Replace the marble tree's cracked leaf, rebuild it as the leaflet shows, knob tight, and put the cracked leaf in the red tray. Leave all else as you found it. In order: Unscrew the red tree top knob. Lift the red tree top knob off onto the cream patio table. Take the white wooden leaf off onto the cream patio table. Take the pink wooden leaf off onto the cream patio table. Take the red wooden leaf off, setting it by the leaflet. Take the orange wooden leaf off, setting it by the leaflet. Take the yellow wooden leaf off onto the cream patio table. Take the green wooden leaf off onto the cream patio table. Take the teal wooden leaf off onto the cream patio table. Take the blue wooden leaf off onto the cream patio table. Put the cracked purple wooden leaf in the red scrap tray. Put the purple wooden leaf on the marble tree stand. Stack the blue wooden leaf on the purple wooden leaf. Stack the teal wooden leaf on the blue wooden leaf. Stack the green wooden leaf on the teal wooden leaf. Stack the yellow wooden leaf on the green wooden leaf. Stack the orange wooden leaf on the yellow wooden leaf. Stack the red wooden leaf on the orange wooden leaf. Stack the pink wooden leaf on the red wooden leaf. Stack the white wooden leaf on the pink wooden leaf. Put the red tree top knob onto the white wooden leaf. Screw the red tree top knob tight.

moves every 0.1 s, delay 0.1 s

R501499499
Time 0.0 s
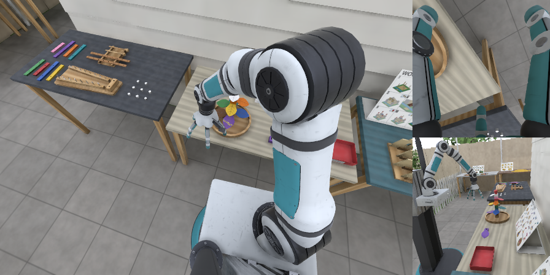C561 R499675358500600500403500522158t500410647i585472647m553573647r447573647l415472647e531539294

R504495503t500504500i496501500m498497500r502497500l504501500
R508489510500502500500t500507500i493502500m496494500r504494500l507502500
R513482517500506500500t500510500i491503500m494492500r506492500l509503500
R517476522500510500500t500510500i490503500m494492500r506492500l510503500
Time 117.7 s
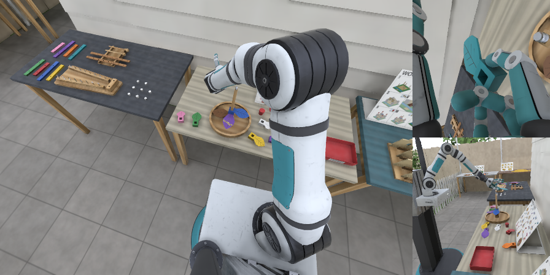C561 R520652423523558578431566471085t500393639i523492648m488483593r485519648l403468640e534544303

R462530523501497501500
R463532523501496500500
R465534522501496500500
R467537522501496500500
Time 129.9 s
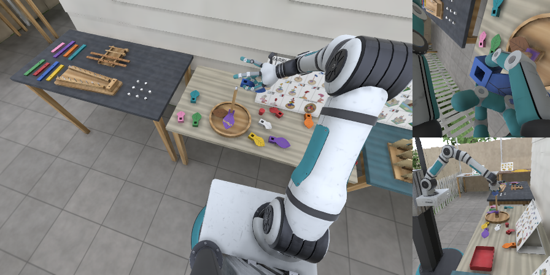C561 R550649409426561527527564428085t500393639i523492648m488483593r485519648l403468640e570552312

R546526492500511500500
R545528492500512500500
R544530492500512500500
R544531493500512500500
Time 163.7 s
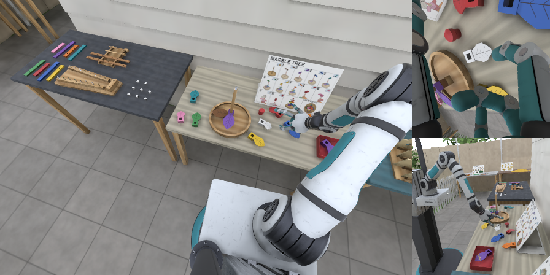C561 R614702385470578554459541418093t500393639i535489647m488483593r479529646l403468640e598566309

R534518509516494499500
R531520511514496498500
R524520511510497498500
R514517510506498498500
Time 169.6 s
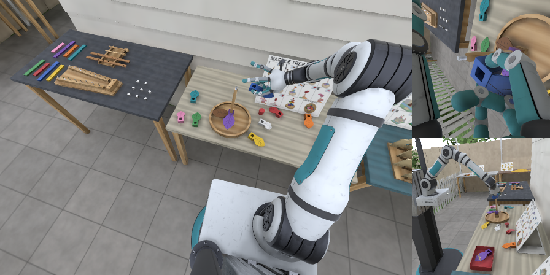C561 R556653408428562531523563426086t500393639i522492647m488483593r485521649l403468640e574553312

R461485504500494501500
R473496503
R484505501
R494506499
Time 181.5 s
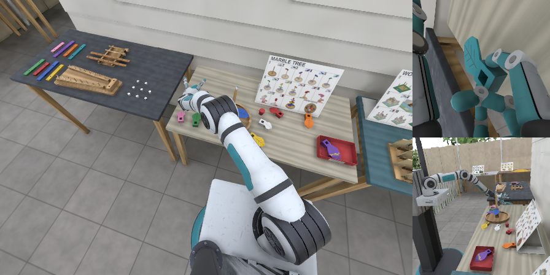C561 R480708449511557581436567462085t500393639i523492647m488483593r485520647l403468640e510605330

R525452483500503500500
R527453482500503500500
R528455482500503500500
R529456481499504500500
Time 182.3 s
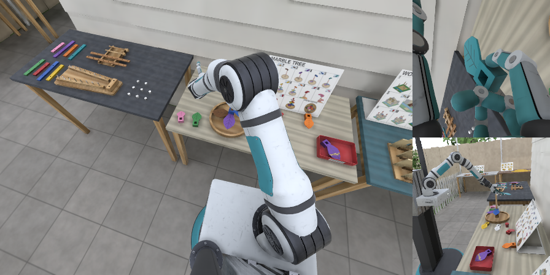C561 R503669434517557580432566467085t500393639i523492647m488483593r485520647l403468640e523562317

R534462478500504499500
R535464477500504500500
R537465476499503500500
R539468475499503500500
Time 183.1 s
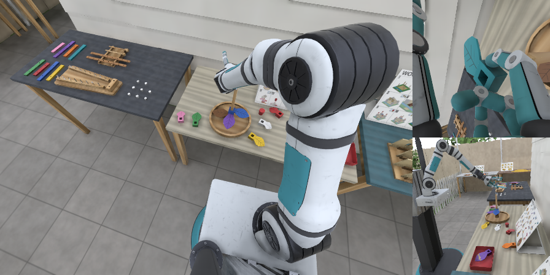C561 R533643415523557579430566472085t500393639i523492647m488483593r485520647l403468640e539537294

R508515494
R503510497
hold
hold
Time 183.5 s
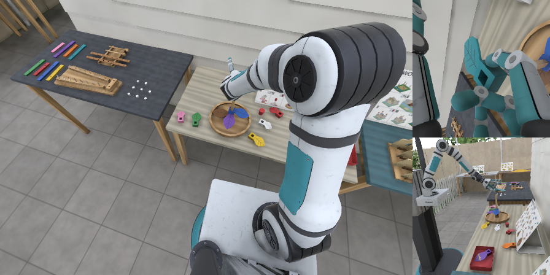C561 R538649411524557578430566473085t500393639i523492647m488483593r485520647l403468640e541538295

hold
R501503499501501500500
R501508498503502500500
R501512498
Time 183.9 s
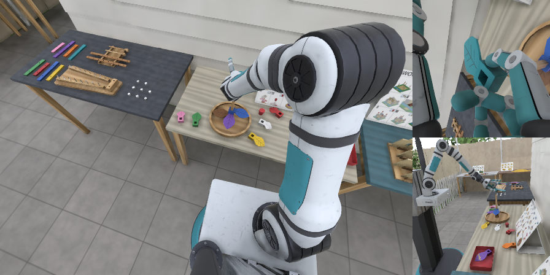C561 R538649411525557578430566474085t500393639i523492647m488483593r485520647l403468640e540538296

R501514498501500501500
R501514499
R501514498
R501515499
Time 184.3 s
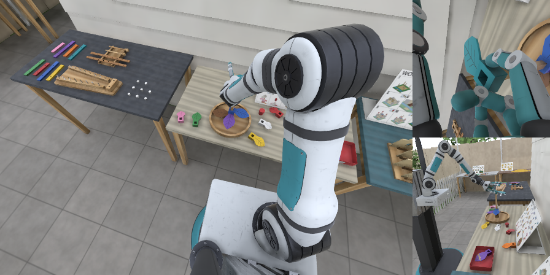C561 R538655411525556579429566476085t500393639i523492647m488483593r485520647l403468640e539541300

R500519499
R501527499
R501534498
R501538498
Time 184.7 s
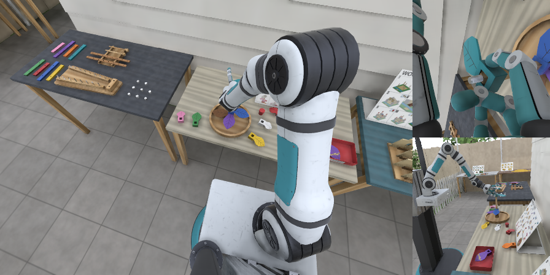C561 R538664411525556579429566476085t500393639i523492647m488483593r485520647l403468640e537545306

R501540498
R501542498
R501541498
R501535499
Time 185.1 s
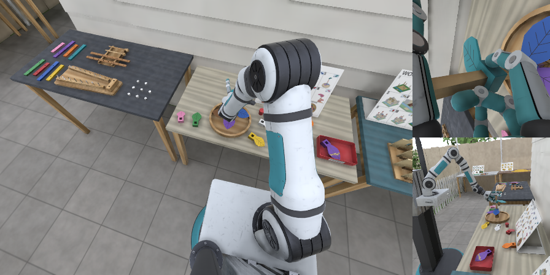C561 R538682411525556579429566476085t500393639i523492647m488483593r485520647l403468640e535556317

R501529498
R501521498
R501514498
R501506499
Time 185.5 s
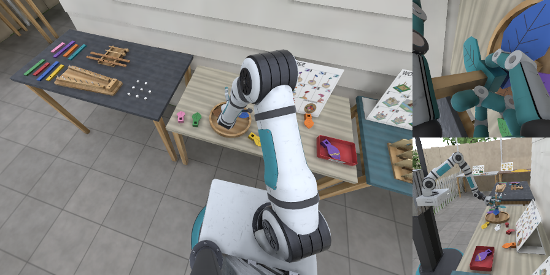C561 R538696411525556579429566476086t500393639i522492647m488483593r485520647l403468640e533566324

hold
hold
Ri509497500r494508500
Ri508498499r495506499
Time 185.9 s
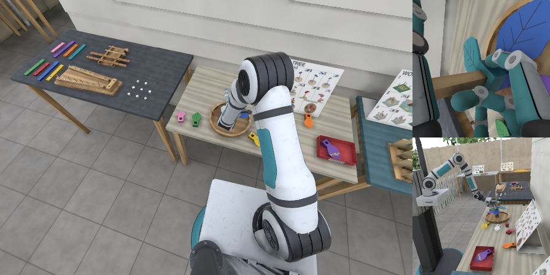C561 R538698411525556579429566476086t500393639i522492647m488483593r485521647l403468640e532568325

Rr495506499
Ri509497500r494508500
R500499499r497505500
Rr499503500
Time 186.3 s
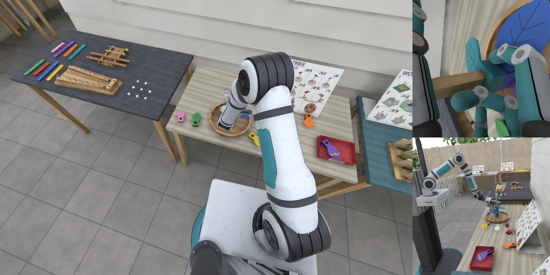C561 R538698411525556579429566476093t500393639i532490647m488483593r479529647l403468640e532568325

hold
hold
Rr500499500
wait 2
R499492492
R496484485
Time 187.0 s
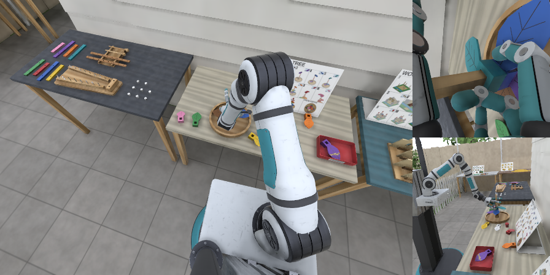C561 R538697411525556579429566476093t500393639i535488647m488483593r478530647l403468640e532568325

R493477476
R490476471
R480480469500499500500
R468487471500498500500
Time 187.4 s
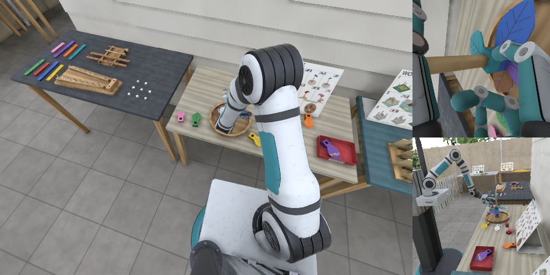C561 R534688400525556579429566476093t500393639i535488647m488483593r478529647l403468640e531559318

R459499477500497499500
R454509483499496499500
R452515488499495500500
R452517491499494500500
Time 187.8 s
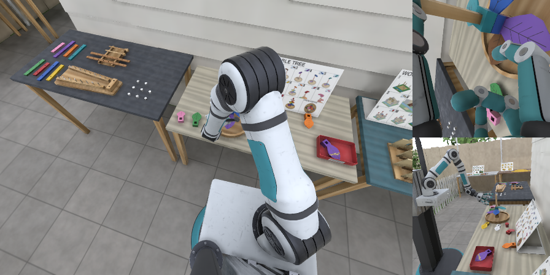C561 R515689392521556580431567472093t500393639i535488647m488483593r478529647l403468640e520557312

R454521493499494500500
R455523496499494500500
R456526499499495500500
R460528502500495500500
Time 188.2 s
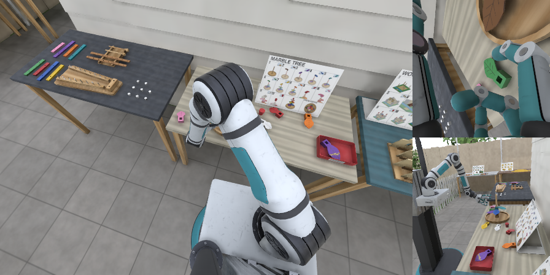C561 R495699390515557581434567465093t500393639i535488647m488483593r478529647l403468640e508566312

R468529506500495500500
R478527509499496500500
R488521509
R495515508500499501500
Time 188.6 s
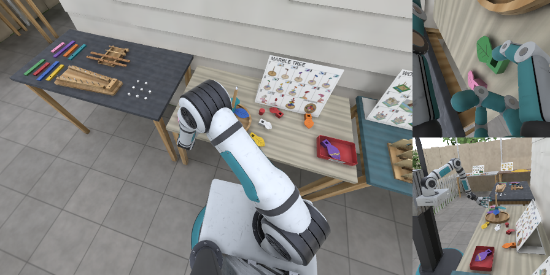C561 R482712393511557581436567461093t500393639i535488647m488483593r478529647l403468640e500579314

R499508504
hold
hold
hold
R502505505
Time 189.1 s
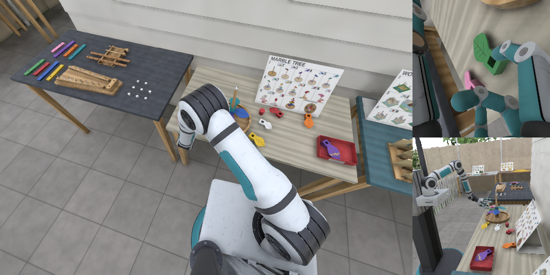C561 R481715394510558581436566461093t500393639i535488647m488483593r478529647l403468640e499583316

R503512511500499500500
R503517513
R502517512
R502515510501499500500
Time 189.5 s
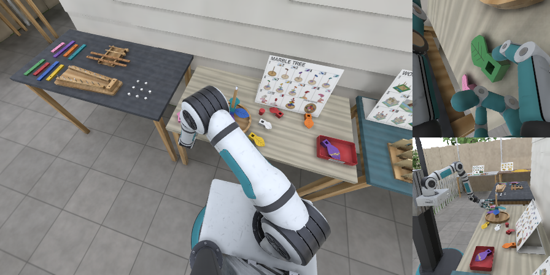C561 R482720398509558581437566460093t500393639i535488647m488483593r478529647l403468640e499588319

R502512507
R502506503
hold
hold
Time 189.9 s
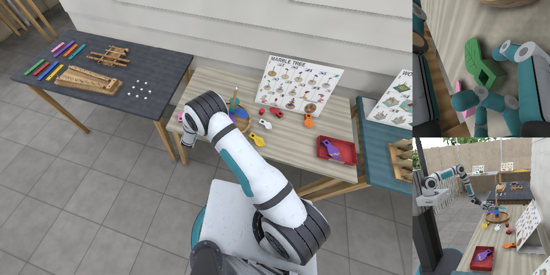C561 R483725402509557582437567460093t500393639i535488647m488483593r478529647l403468640e500594321

hold
Ri492503501r505494501
hold
Ri491503501r505493501
Ri490503499r506492499
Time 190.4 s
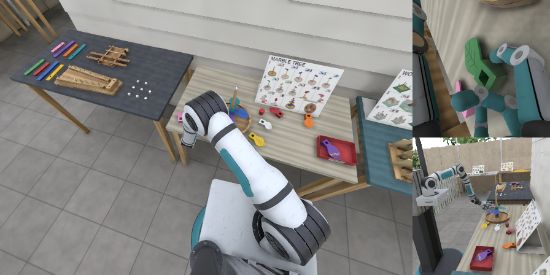C561 R483725402509557582437567460089t500393639i530490648m488483593r482525648l403468640e500594321

hold
hold
Ri495502498r504495498
Ri492504497r506493498
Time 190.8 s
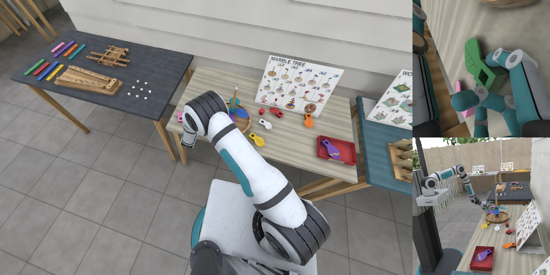C561 R483725402509557582437567460086t500393639i524491648m488483593r485521648l403468640e500594321

Ri490506495r507491496
Ri488507494r509490495
Ri487508493r511489493
Ri485509492r512490493
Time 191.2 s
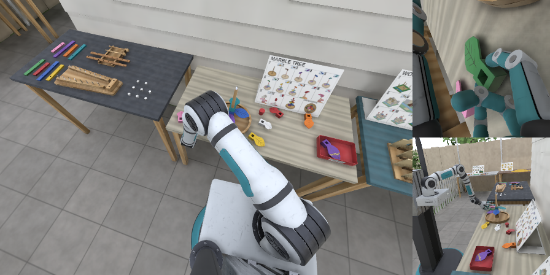C561 R483725402509557582437567460085t500393639i523492647m488483593r485519648l403468640e500594321

R501497499
R501489499
R501478499499499500500
R502465500498498500500
R505456500496497499500
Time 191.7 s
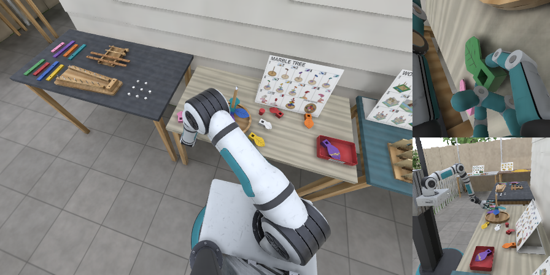C561 R483721402508558581437566459085t500393639i523492647m488483593r485519648l403468640e501590320

R509452501492494498500
R512451502488490496500
R514453502486487496500
R516455502487486498500
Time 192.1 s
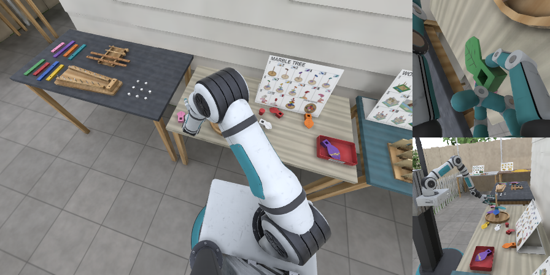C561 R486702402503566575444563447085t500393639i523492647m488483593r485519648l403468640e510570316

R518456503488485499500
R520457503490484500500
R522457503492483501500
R523458503493482502500
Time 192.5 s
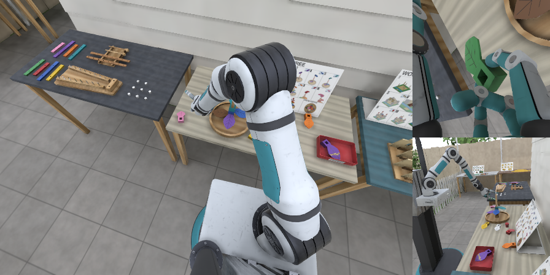C561 R492684404489578562460553425085t500393639i523492647m488483593r485519648l403468640e525553310

R524460503495481503500
R525462503497481504500
R525463504499481504500
R526464503501481504500
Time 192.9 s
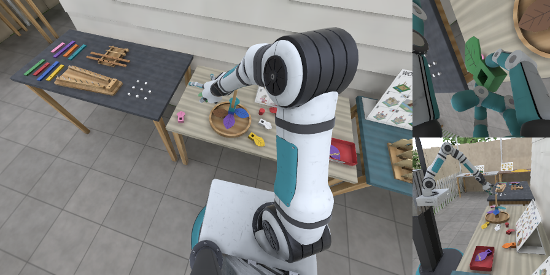C561 R501666405471581550481546413085t500393639i523492647m488483593r485519648l403468640e538543303

R526465503503482505500
R527467504504482506500
R527469504505482506500
R528471504506482506500
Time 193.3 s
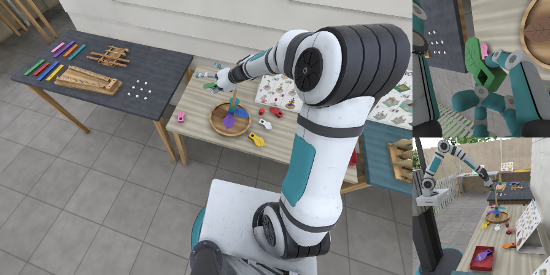C561 R511651407452577542502549413085t500393639i523492647m488483593r485519648l403468640e548540300

R529474503507483506500
R530477504508484506500
R533482505509484507500
R536490505508485507500
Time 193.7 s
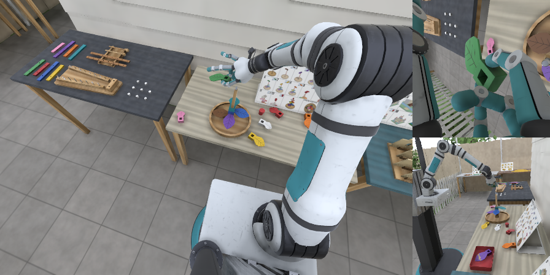C561 R523640409436568535519558421085t500393639i523492647m488483593r485519648l403468640e556541301

R532509504505488507500
R523525503502491507500
R512528501500495505500
R505521500499498502500
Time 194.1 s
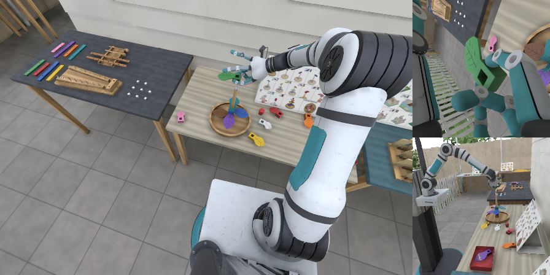C561 R535643411424559527527567430085t500393639i523492647m488483593r485519648l403468640e565549311

R501510498499499501500
hold
hold
hold
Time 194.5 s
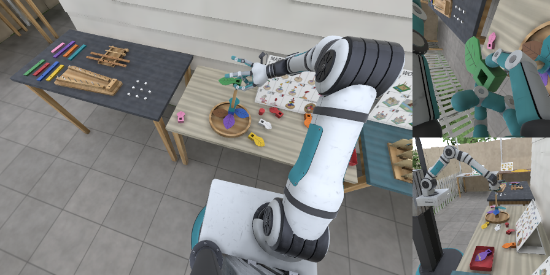C561 R537649411422557524527567430085t500393639i523492647m488483593r485519648l403468640e567553314

R501504499500499501500
R501509500500497502500
R501513500
R501514499501499501500
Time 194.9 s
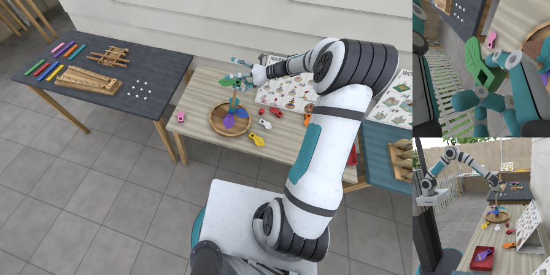C561 R537651411420556522527567431085t500393639i523492647m488483593r485519648l403468640e567555316

R501514498
R501514498
R501518499
R501522499
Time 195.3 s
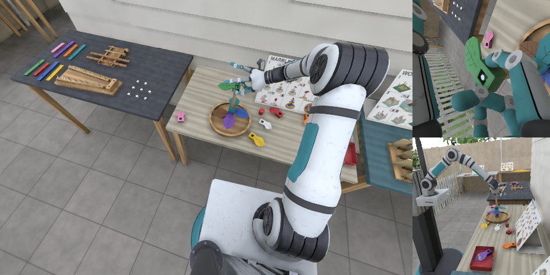C561 R537658411420555522527568431085t500393639i523492647m488483593r485519648l403468640e568559319

R501529499
R501537499
R501542499
R501543499
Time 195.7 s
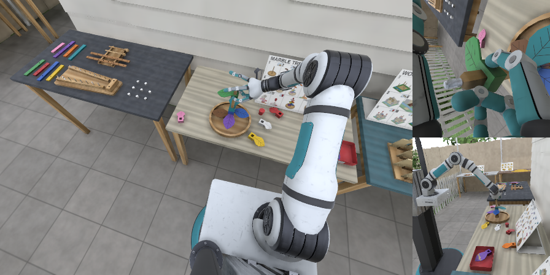C561 R537673411420555522527567431085t500393639i522492647m488483593r484519648l403468640e569566324

R501538499
R501532498
R501523498
R500515499
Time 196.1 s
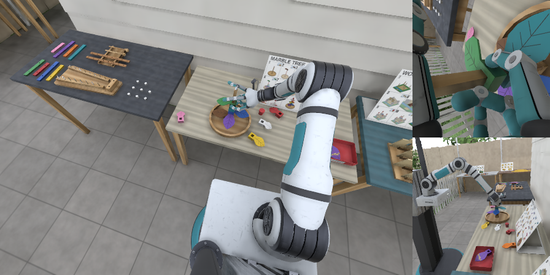C561 R537689411420555522527568431085t500393639i522492647m488483593r484519648l403468640e571577330

R501507499
hold
hold
hold
Ri508498499r495507499
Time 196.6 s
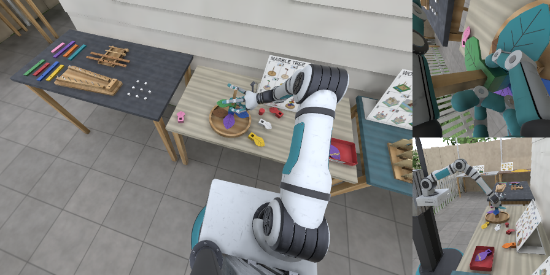C561 R537692411420555522527568432085t500393639i522492647m488483593r484519648l403468640e571580331

Rr495506499
Ri508497499r495506499
Ri509497500r494509500
Ri507498500r497506500
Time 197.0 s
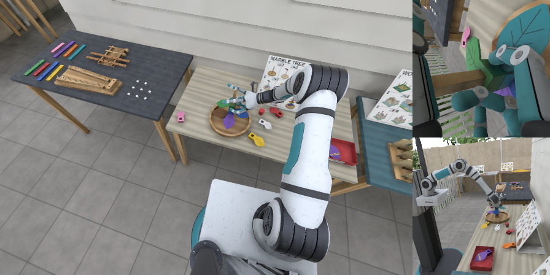C561 R537692411420555522527568431090t500393639i529490646m488483593r480525647l403468640e571580331

Ri505499501r499504500
Ri502500501
Rr501500500
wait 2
R507491497
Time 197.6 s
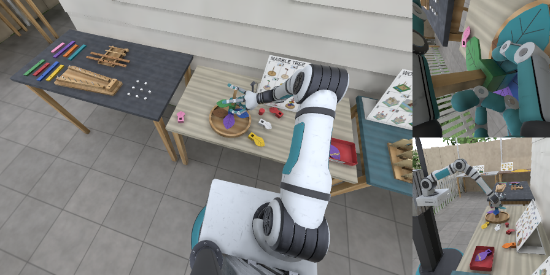C561 R537692411420555522527568431093t500393639i535489647m488483593r478530647l403468640e571580331

R515483494
R525476491
R531476487
R537485479499503500500
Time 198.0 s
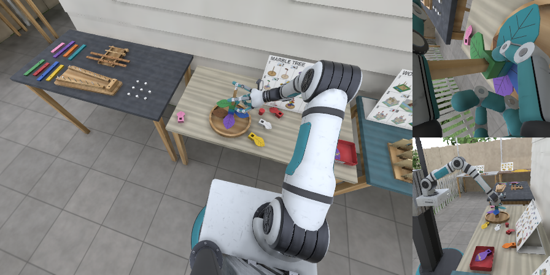C561 R544684408420555523527568432093t500393639i535489647m488483593r478530647l403468640e574575328

R538498470499506499500
R535511465499509498500
R531522462499512498500
R528529461499513498500
